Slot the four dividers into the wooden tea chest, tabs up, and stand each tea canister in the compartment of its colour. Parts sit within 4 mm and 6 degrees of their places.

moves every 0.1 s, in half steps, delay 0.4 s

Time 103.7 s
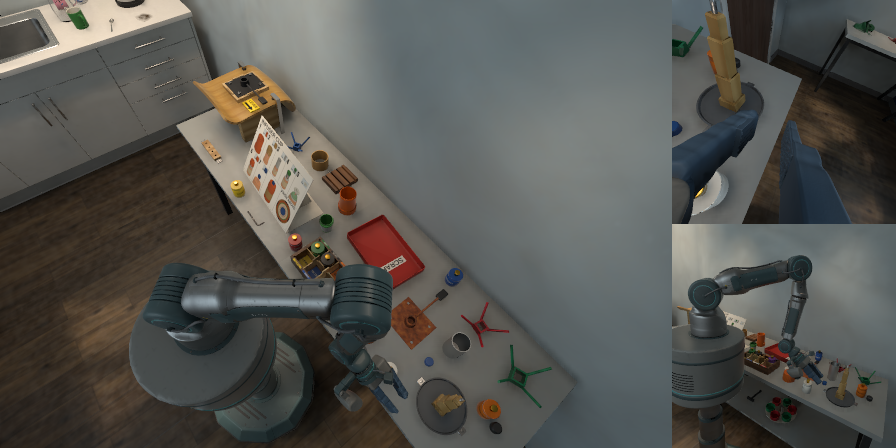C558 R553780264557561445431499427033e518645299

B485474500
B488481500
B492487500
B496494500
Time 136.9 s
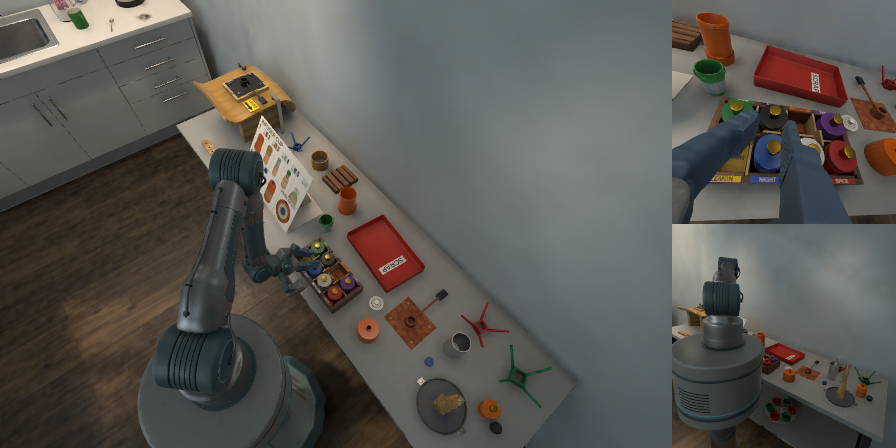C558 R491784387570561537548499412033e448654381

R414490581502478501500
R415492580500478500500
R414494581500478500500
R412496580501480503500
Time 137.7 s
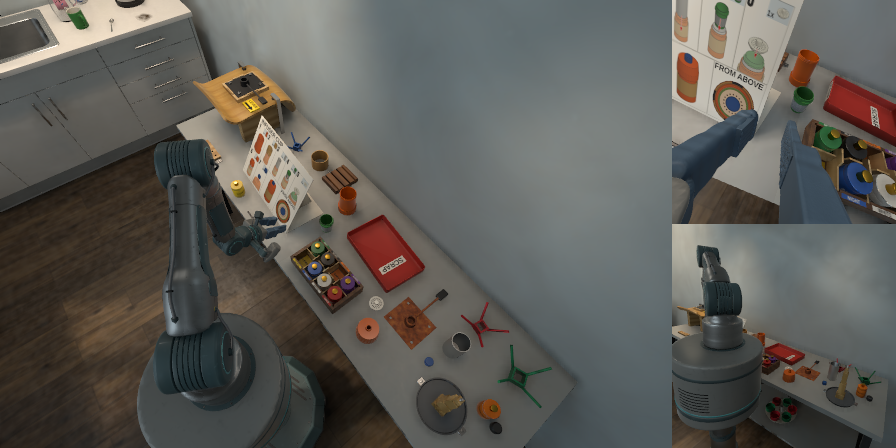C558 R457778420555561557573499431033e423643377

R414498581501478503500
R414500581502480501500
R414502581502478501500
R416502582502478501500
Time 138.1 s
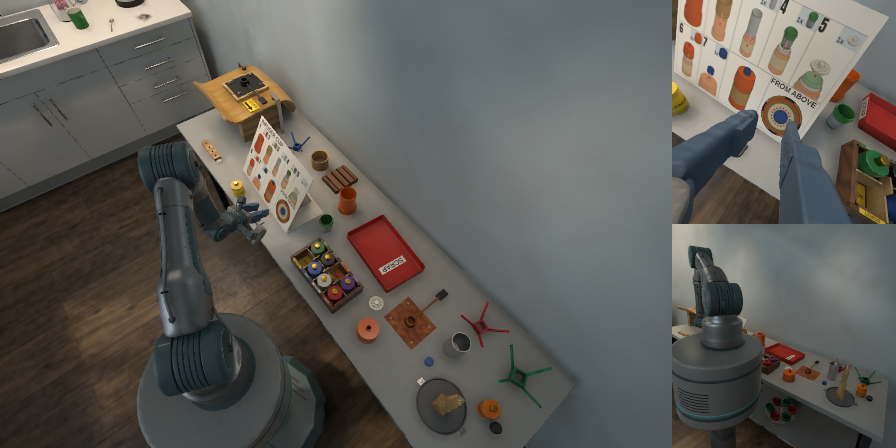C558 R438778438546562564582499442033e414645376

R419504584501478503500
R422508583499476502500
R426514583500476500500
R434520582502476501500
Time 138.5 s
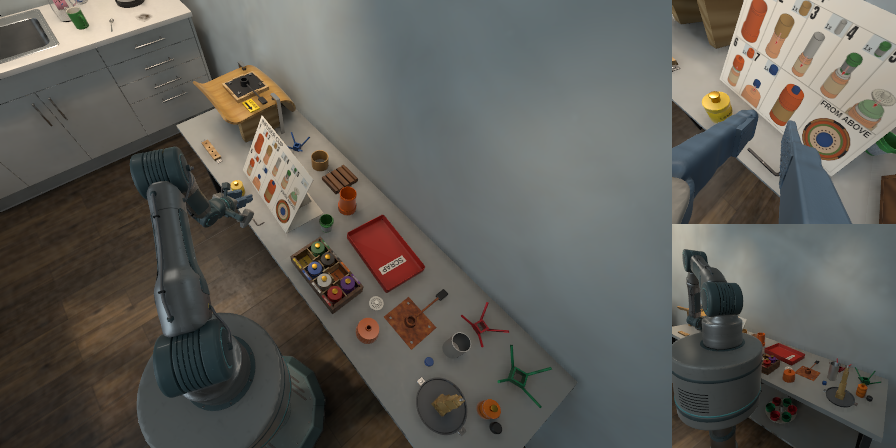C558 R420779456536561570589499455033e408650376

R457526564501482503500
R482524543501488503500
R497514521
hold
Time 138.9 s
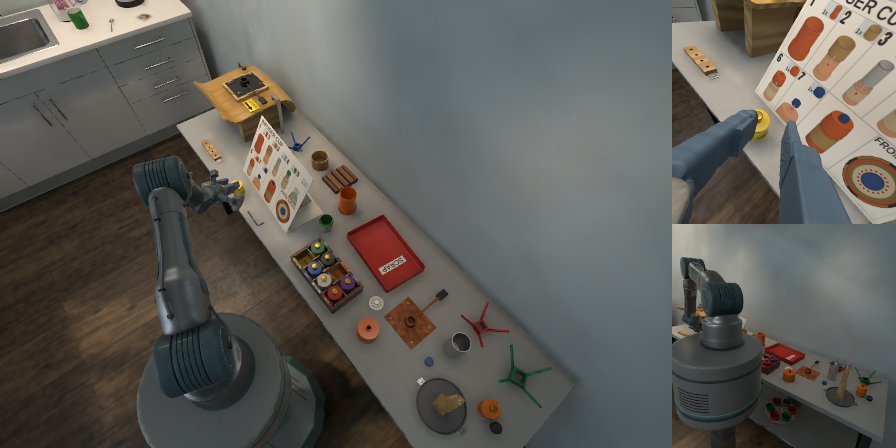C558 R404782474525562575595499470033e405659377

hold
hold
hold
hold
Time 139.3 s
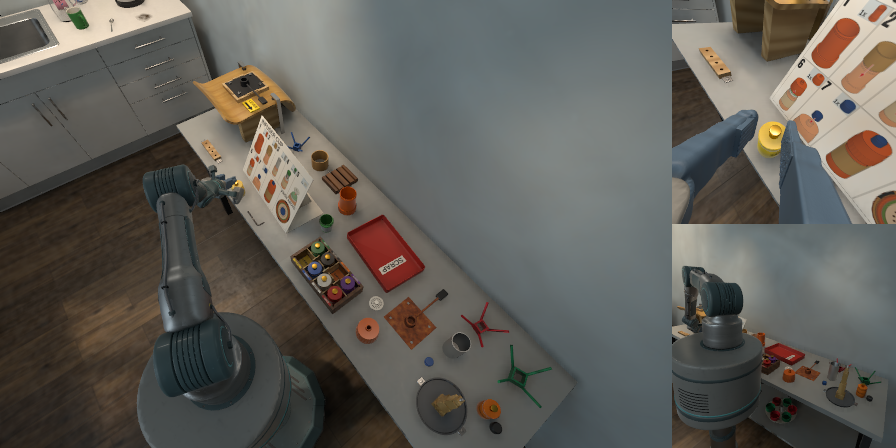C558 R399786482519562576597500476033e405669379

hold
R504496495
hold
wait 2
R505512509
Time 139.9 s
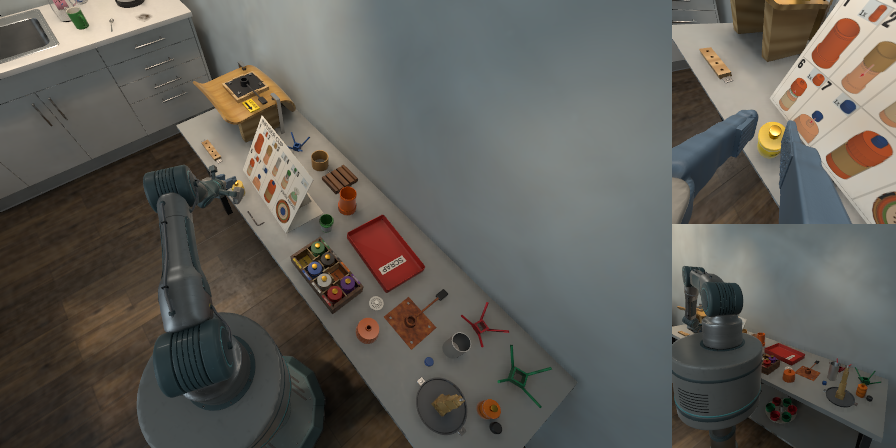C558 R400786482518562576597500477033e405669379

R510526520
R513538528
R513536530
R507530523
R502520514
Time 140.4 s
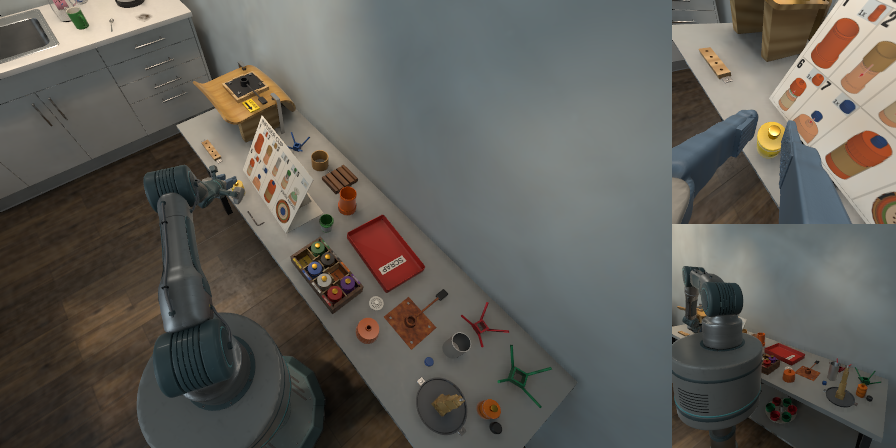C558 R400787483518562577597500477033e406670380

R500508504
hold
R502496496
R502496496501500498467
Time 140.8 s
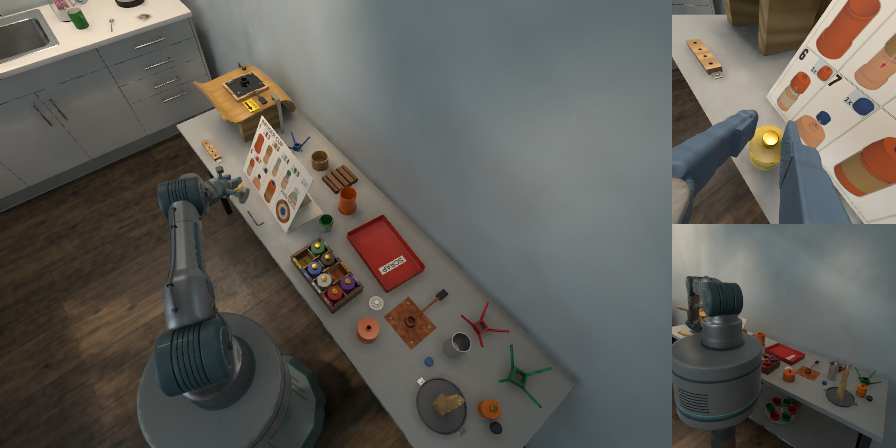C558 R403796489519562576597500476033e408682381

hold
hold
hold
hold
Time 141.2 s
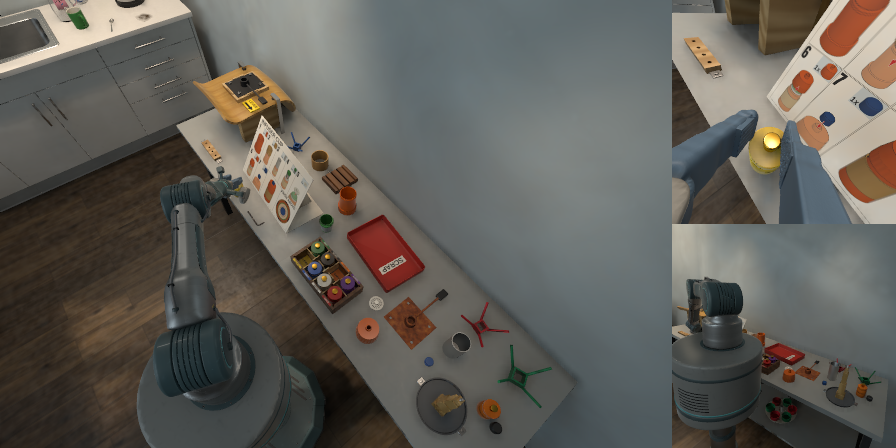C558 R402797491518562576597500477033e408685381

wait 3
R502494496
hold
hold
R503470495
R508446488500502500500
R528428464500510500500
R548432439499518502500
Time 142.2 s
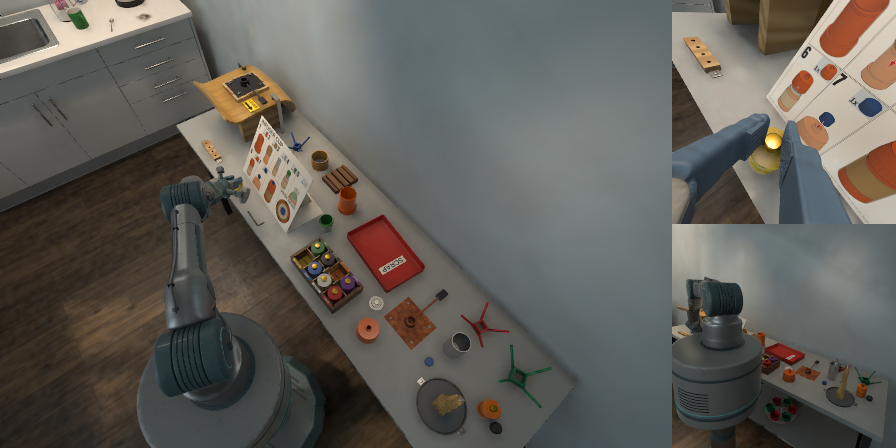C558 R402797491519562577597499477019e408685381

R563440421500520500500
R572450412500522500500
R576460407498522499500
R578464408498522499500
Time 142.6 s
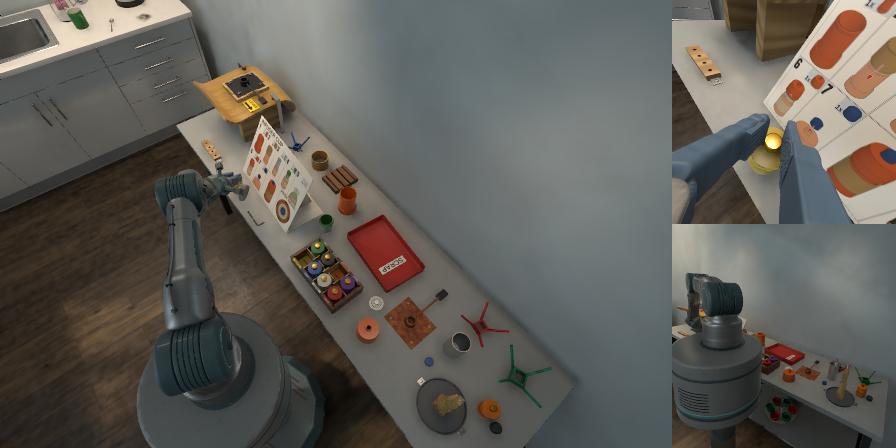C558 R405789488521561576597499474019e408674381

R580470407499520497500
R580472407501520498500
R581474405500520500500
R581476405500520500500
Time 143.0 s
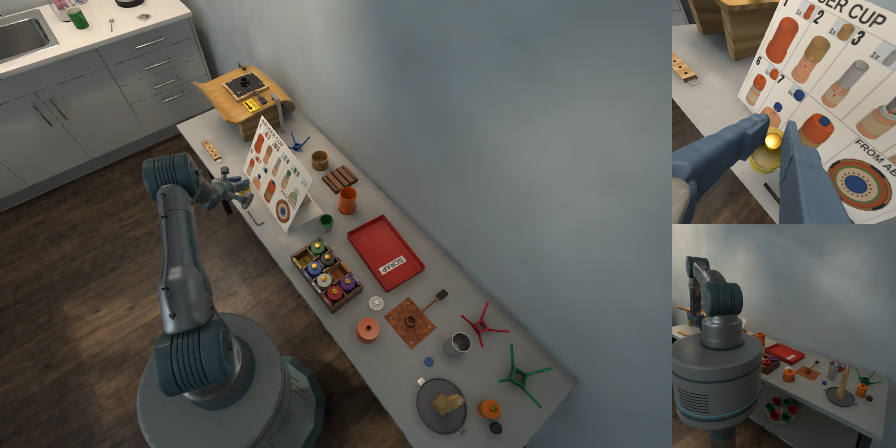C558 R418778471531562572592500461019e411655378

R580478407499518497500
R582480408499518497500
R582482408498518499500
R585484407500520500500
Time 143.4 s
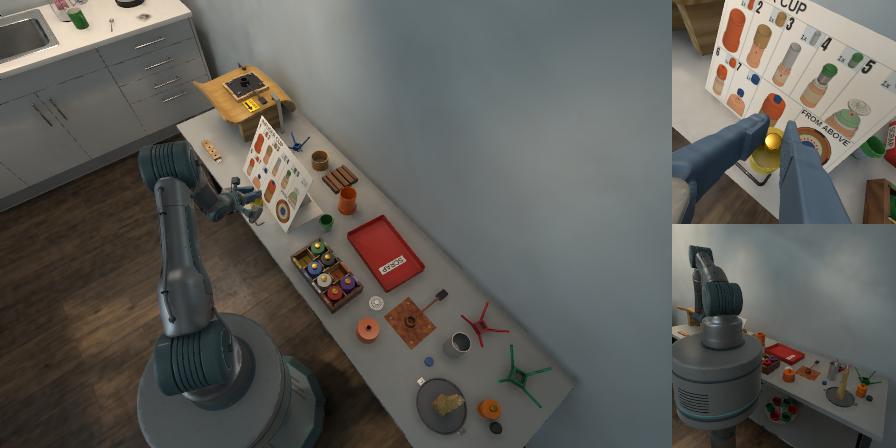C558 R434772452540562568586500449019e416643376

R585486407500520500500
R584488409501518498500
R587492408499518497500
R586496410499520497500
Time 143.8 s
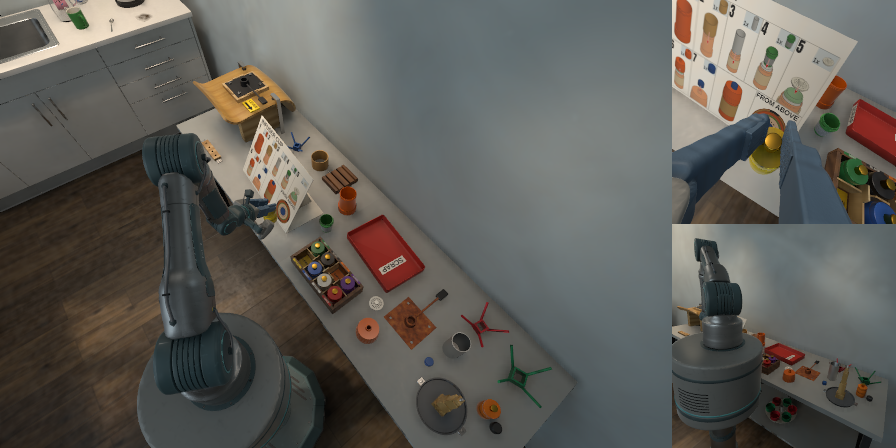C558 R451768434548562562579499439019e423635373

R582504414500520500500
R571514423500520500500
R550526444501516498500
R529532467499510497500
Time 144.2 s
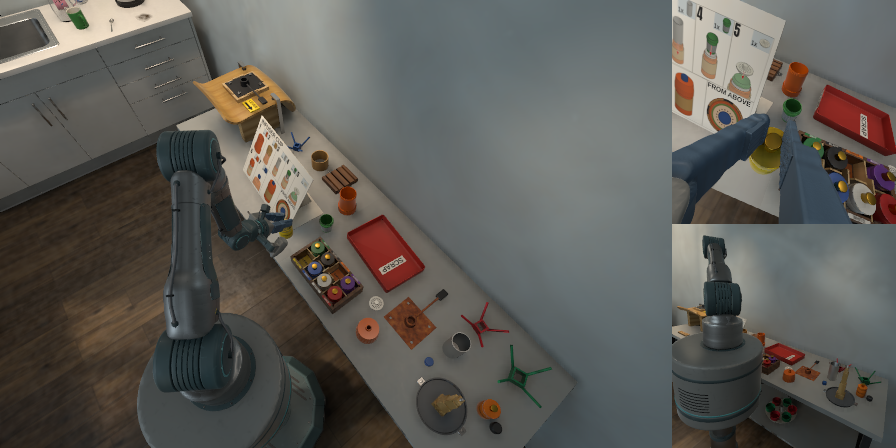C558 R468766415556562556571499430019e432632372

R511522485
hold
hold
hold
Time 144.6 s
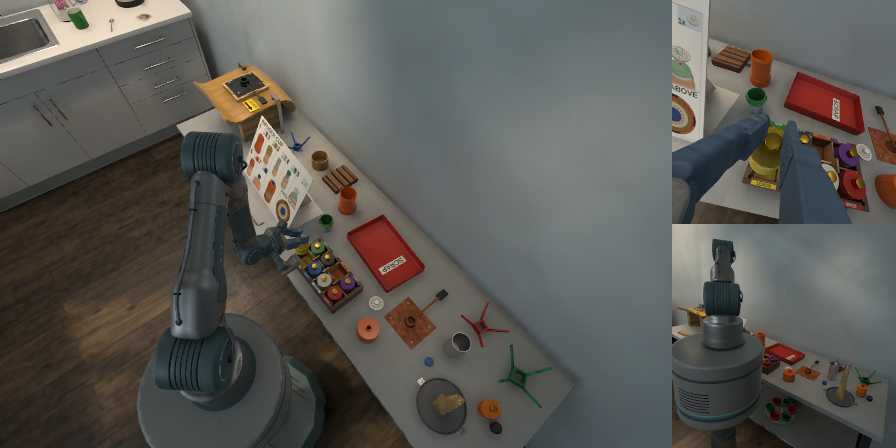C558 R483769400563561548561499421019e442635374

R502518496
R501540498
R501558498502500501500
R499566497
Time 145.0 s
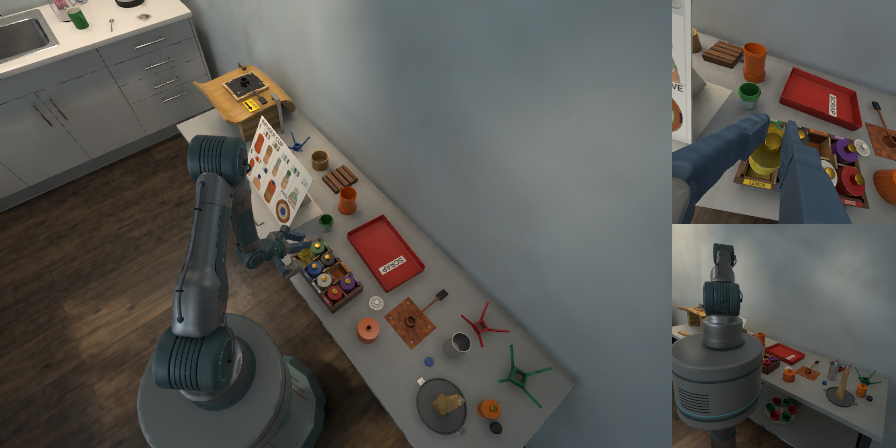C558 R484772398564561546560498420019e443638376

R500566496
R500558496
R500542496
R500528496
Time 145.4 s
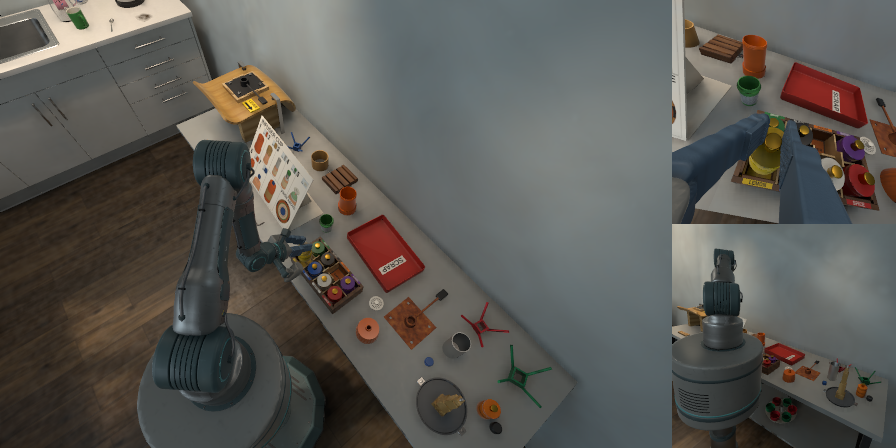C558 R484780399564561547560499420019e443646379

R499512497
hold
hold
R501500498500500500510
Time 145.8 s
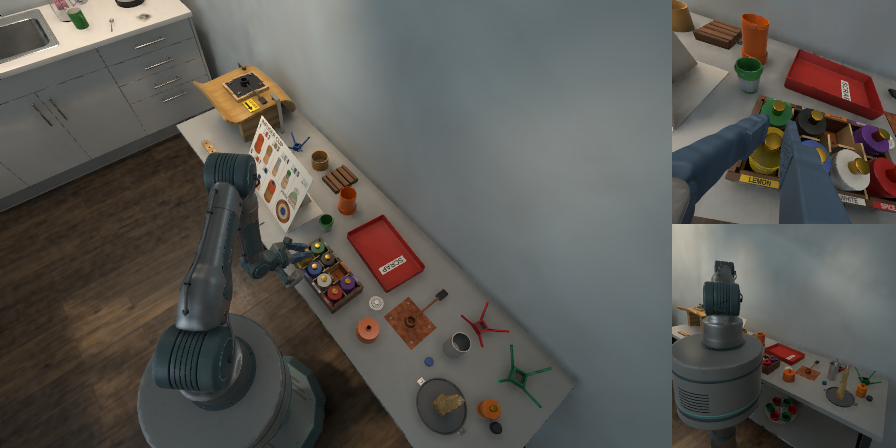C558 R484792398564561547560499420019e444659382

hold
hold
hold
hold
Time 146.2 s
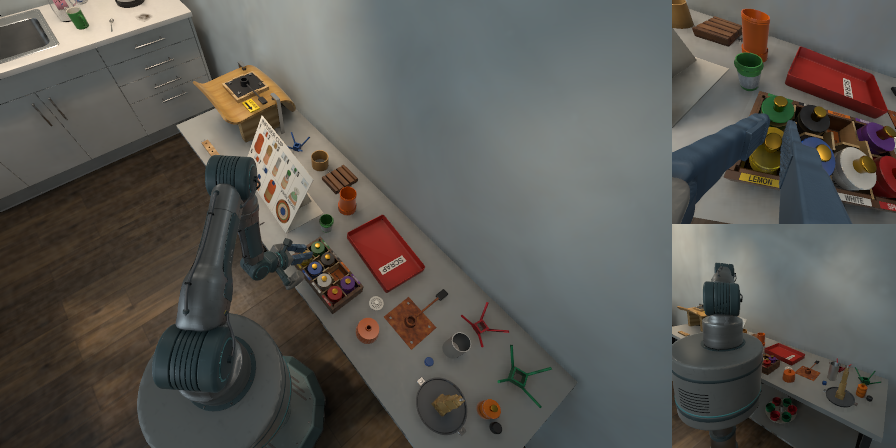C558 R484794398564561547560499420019e443661383

hold
R501472494
R503450488499502502503
R523436478497512505500
R547438465495522506500
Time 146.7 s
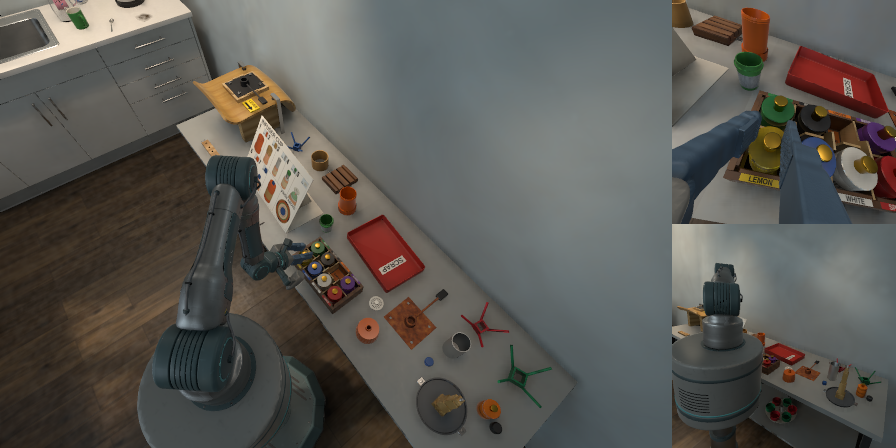C558 R484795398564561547560499420029e444662383

R573448452493530510500
R586460443495536511500
R595470438495536511500
R596474434495534511500
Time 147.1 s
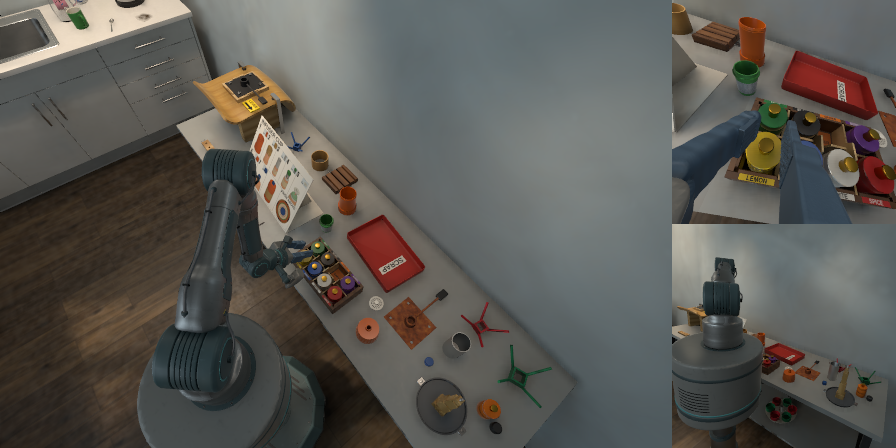C558 R485787396564563544557499418032e445652381

R596476434497532512500
R596478434498530510500
R596480434498528510500
R597480433498526510500
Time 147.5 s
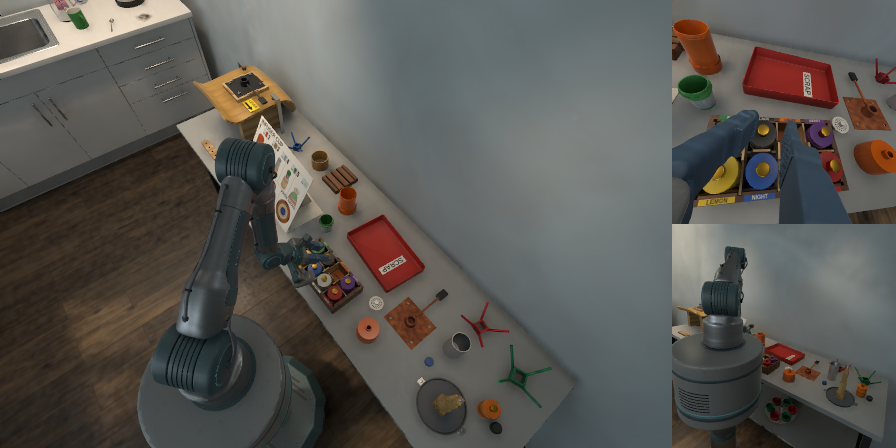C558 R502778386568569526537499407032e460639373

R597480433500524509500
R595484432500522509500
R595484434499522506500
R593484433499520506500
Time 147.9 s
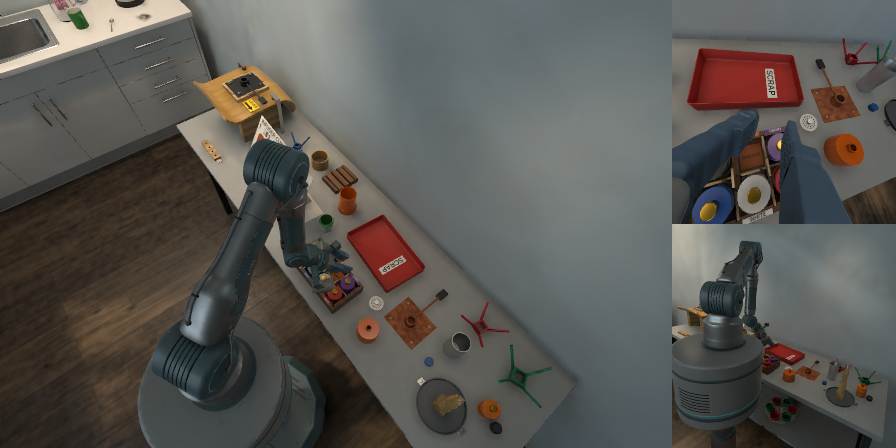C558 R522774372565575510516499401032e478631362

R592484435501518507500
R591486432501518507500
R590488429501518507500
R590488429499516506500
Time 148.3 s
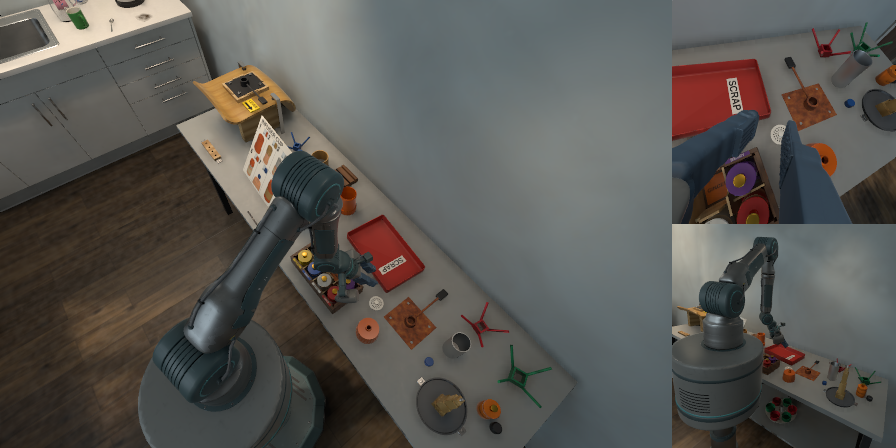C558 R543771358561579499499499400032e493626348

R588488428499516506500
R586490428501514507500
R583492426502514505500
R582492423502512505500
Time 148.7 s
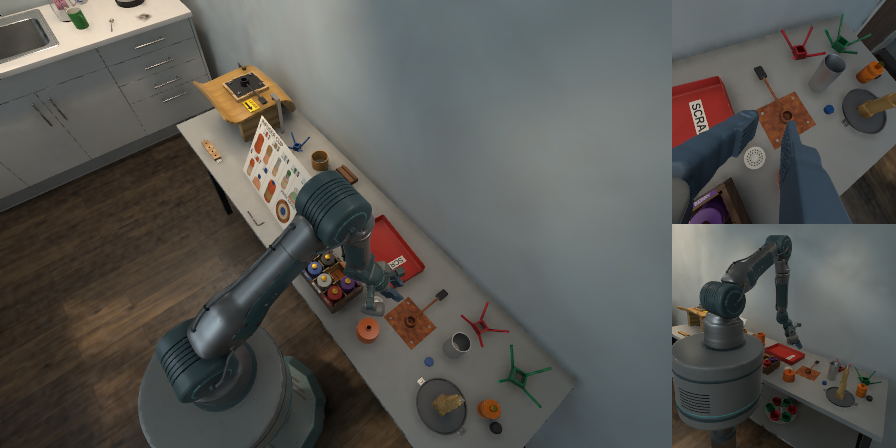C558 R562769344555583492486500401032e505624333

R579494420502512505500
R578496417502510505500
R574500415500510504500
R573502413501508503500
